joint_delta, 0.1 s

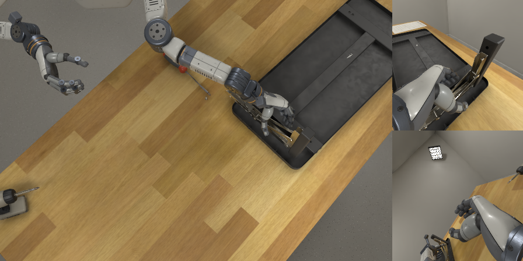R joints 56 53 -53 129 -159 33 -36, 466 -1 308, 22 98 0, 98 -22 0, 40, tips 15 19 124, 21 74 125, 4 75 126, -12 75 122, -28 77 109. L joints 78 0 85 60 -87 -43 68, 563 547 77, 58 13 -80, 33 -94 9, 62, tips 15 -8 124, 21 -85 126, 4 -85 125, -13 -86 121, -28 -88 109. Torso joints 600. Camera 956 315 1205, -33 -2 -94, 4 100 -3

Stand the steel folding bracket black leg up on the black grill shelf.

R500500500500500500500501t500500500i500500500m499500500r500500500l500501500 L433459433541505532585499t500499500i500501500m500501500r500501500l500500501
